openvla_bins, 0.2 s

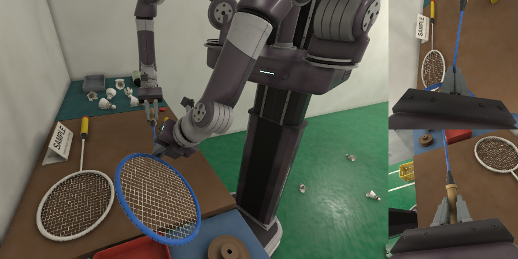R -165 -45 793, 13 96 -23, -97 8 -22, 20. L -97 60 552, -60 39 70, 78 46 41, 6. Base. Camera 490, 2 -86 -50

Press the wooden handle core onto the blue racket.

128 128 128 127 128 130 130 128 128 128 128 128 128 1 128 128 128
